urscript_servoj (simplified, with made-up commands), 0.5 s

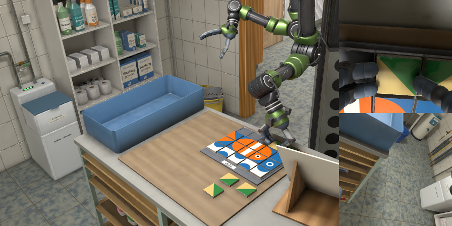R joints 17 -17 128 44 -111 0, 445 -162 196, 73 46 -50, 68 -45 58, 126, tips 0 -75 146, 12 74 147, -12 74 147. L joints 56 -18 112 -41 -88 -99, 174 489 22, -2 1 -100, -74 67 2, 36, tips 0 27 130, 12 -26 131, -12 -26 131. Torso joints 784. Base. Camera 306 1659 815, 19 -86 -48, -98 -16 -10
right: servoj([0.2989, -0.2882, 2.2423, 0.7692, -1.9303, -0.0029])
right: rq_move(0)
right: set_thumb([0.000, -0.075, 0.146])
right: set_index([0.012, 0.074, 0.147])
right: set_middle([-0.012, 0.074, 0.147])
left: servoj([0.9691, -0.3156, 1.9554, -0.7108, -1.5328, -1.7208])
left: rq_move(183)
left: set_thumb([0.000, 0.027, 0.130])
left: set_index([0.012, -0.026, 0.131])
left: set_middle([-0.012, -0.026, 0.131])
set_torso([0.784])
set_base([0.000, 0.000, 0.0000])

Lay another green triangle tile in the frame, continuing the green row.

left: servoj([0.9648, -0.3132, 1.9861, -0.7117, -1.5610, -1.7390])
left: rq_move(138)
left: set_thumb([0.000, 0.041, 0.139])
left: set_index([0.012, -0.039, 0.140])
left: set_middle([-0.012, -0.039, 0.140])
set_base([0.000, 0.000, -0.0003])
